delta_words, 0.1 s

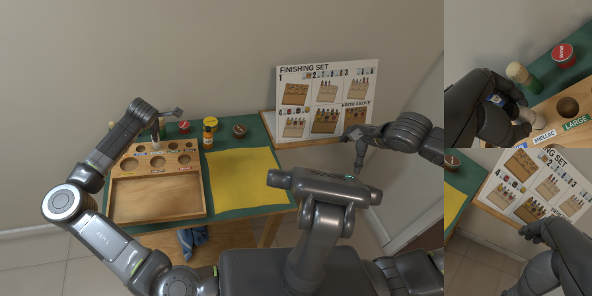R 404 618 534, 0 100 0, -6 0 100, 96, tips 15 -12 123, 21 106 124, 4 106 125, -13 107 122, -28 104 102. L -204 747 707, 1 100 -1, 20 -1 -98, 20, tips 15 -27 124, 25 -61 126, 6 -62 125, -10 -43 56, -22 -42 51. Base. Camera 842, 4 75 66, 100 -5 0

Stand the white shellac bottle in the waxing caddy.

R right 0 tipaway 0 L down 6 close 15t503478493i497512496m500509496r500500500l501501501 B500500500
